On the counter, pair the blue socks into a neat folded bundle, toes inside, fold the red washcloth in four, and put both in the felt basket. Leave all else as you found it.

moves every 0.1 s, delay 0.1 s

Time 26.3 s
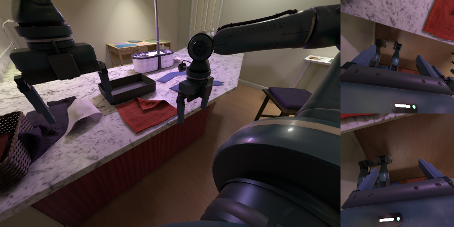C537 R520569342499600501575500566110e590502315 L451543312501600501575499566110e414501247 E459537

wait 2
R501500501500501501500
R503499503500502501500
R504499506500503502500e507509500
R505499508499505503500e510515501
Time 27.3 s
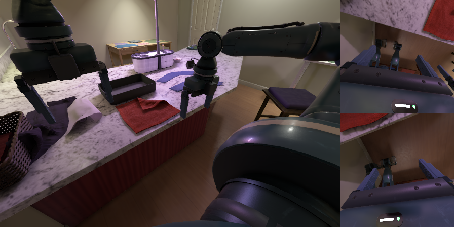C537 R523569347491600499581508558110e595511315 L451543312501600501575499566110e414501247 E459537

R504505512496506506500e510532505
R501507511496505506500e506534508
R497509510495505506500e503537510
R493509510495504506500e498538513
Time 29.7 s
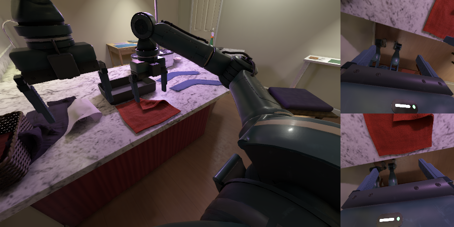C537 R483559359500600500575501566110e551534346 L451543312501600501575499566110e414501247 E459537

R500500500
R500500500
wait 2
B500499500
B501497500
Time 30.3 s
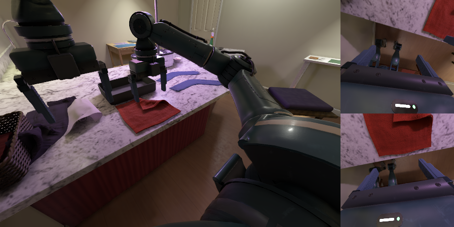C537 R483559359500600500575500566110e550534347 L451543312501600501575499566110e414501247 E459537

B502495500
B502493500
B503491500
B504489500
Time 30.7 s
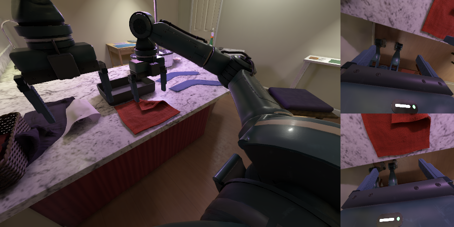C537 R483559359500600500575500566110e550534346 L451543312501600501575499566110e414501247 E459537

B504487499
B505486499
B505484500
B506482500
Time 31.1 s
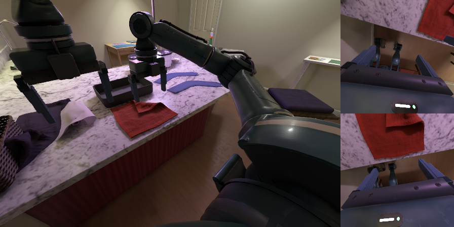C537 R483559359500600500575500566110e550534346 L451543312501600501575499566110e414501247 E459537

B507480500
B508478499
B508476499
B508474499
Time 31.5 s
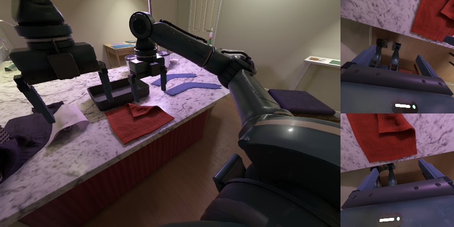C537 R483559359500600500575500566110e550534345 L451543312501600501575499566110e414501246 E459537

B508473500
B509472500
B510470500
B511468499
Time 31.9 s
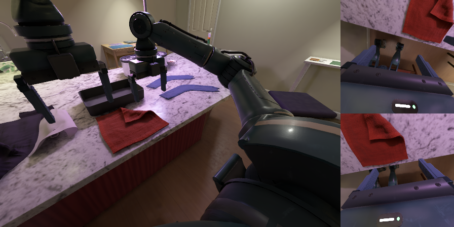C537 R483559359500600500575500566110e549534345 L451543312501600501575499566110e414501246 E459537

B511467499
B511466499
B511466499
B512464499
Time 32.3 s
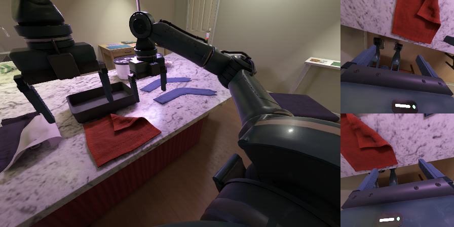C537 R483559359500600500575500566110e549534345 L451543312501600501575499566110e413501246 E459537

B512463499
B512462500
B513461499
B513460499
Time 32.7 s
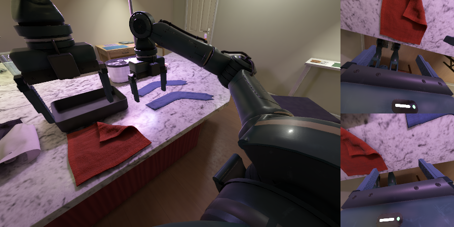C537 R483559359500600500575500566110e549534345 L451543312501600501575499566110e413501246 E459537

B513460499
B513460499
B514459499
B514458499
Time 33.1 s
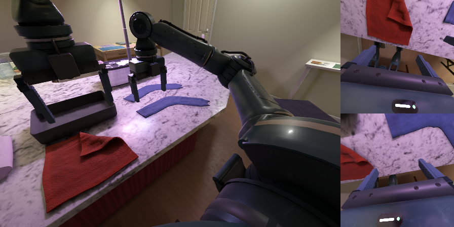C537 R483559359500600500575500566110e549534345 L451543312501600501575499566110e413501246 E459537

B514458500
B514459499
B514458499
B513458499
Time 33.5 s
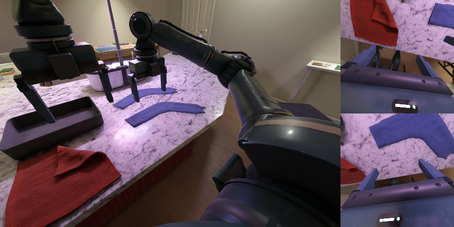C537 R483559359500600500575500566110e549534345 L451543312501600501575499566110e413501245 E459537

B513459499
B513459499
B514459499
B514459500
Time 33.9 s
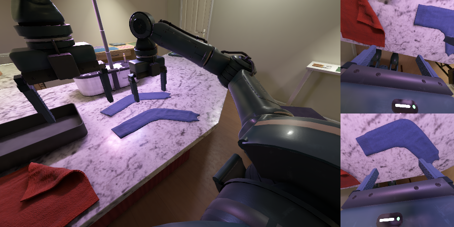C537 R483559359500600500575500566110e549534345 L451543312501600501575499566110e413501246 E459537

B513460499
B513461499
B513462499
B513462499
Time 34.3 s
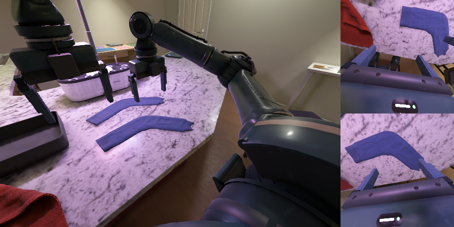C537 R483559359500600500575500566110e549534345 L451543312501600501575499566110e413501246 E459537

B512463499
B511464499
B511466500
B511467500
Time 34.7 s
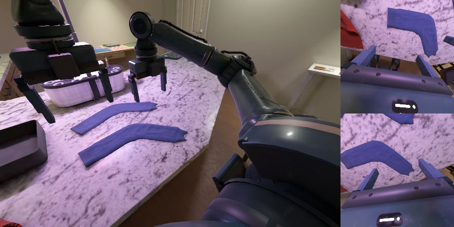C537 R483559359500600500575500566110e549534345 L451543312501600501575499566110e413501246 E459537

B511468499
B510469499
B510471499
B509472500
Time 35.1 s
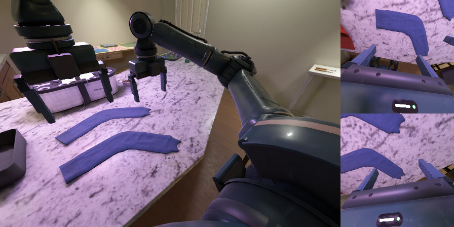C537 R483559359500600500575500566110e549534345 L451543312501600501575499566110e413501246 E459537

B509473500
B508475500
B508477499
B507478499
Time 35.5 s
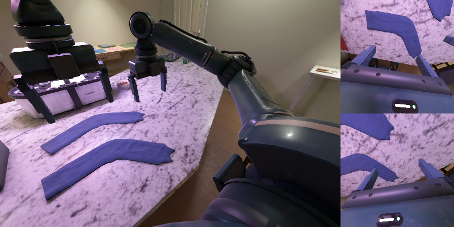C537 R483559359500600500575500566110e549534345 L451543312501600501575499566110e414501246 E459537

B506480499
B506482500
B505484500
B505486500
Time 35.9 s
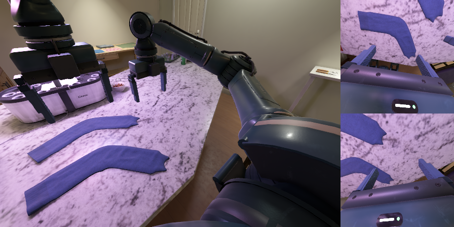C537 R483559359500600500575500566110e550534346 L451543312501600501575499566110e414501247 E459537

B504488500
B504490500
B503492500
B502493499
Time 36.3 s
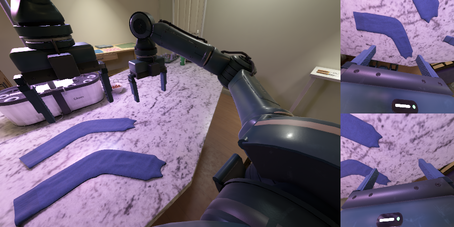C537 R483559359500600500575500566110e550534346 L451543312501600501575499566110e414501247 E459537

B501495499
hold
hold
hold
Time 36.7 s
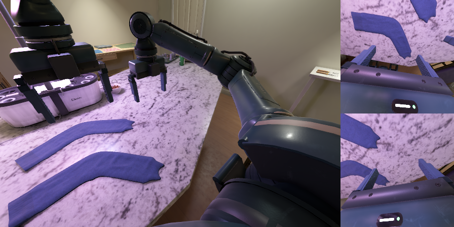C537 R483559359500600500575500566110e550534346 L451543312501600501575499566110e414501247 E459537

E508502
E532507
E565514
E597521
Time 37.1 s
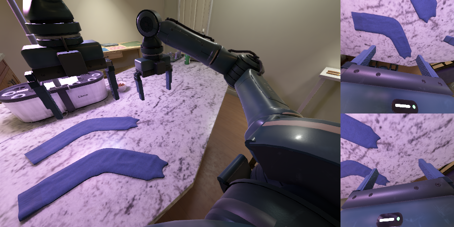C538 R491559360500600500580500561110e558534343 L457543316501600501579499561110e416501253 E463538

E617526
E619526
E603523
E570515
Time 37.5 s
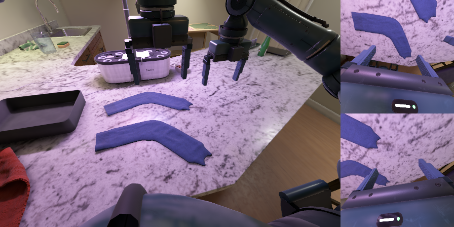C544 R552557351500600500598500518110e604532306 L501541327501600500598499518110e436498290 E489543

hold
hold
hold
hold
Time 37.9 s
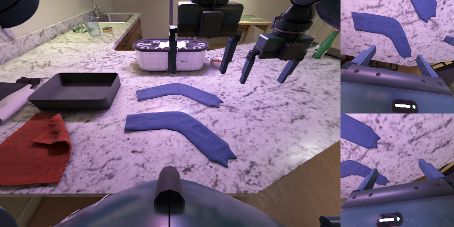C546 R573556340500600500600500500110e616531286 L519540326501600500600499500110e448498301 E500546

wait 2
R497503502500502500460 L495504504500499500460
R494507505500504500460e497497503 L490510510500498500460
R489512509500508500460e495491504 L481519520500496500460
R485516513500511500460e491490508 L473526528500494500460
